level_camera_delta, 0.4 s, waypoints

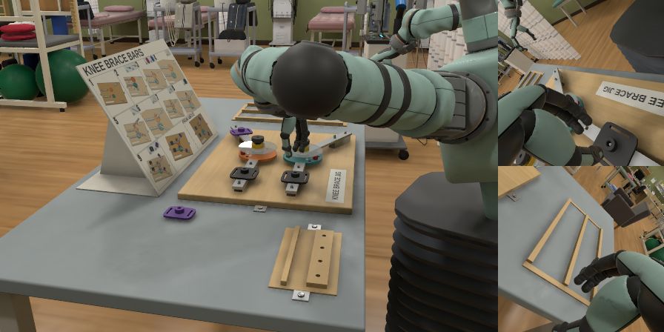R 374 315 1420, 0 100 0, -89 0 45, 50, tips 13 8 104, 20 70 105, 5 70 105. L 88 337 928, 5 100 -1, -58 3 -81, 24, tips 13 -21 104, 20 -58 105, 5 -58 105. Base. Camera 432, 0 37 93, 100 1 0

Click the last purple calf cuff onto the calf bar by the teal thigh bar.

R500500500500500500501t500500500i500500500m500500500 L473490488500472501506t500504500i500497500m501497500 B500500500
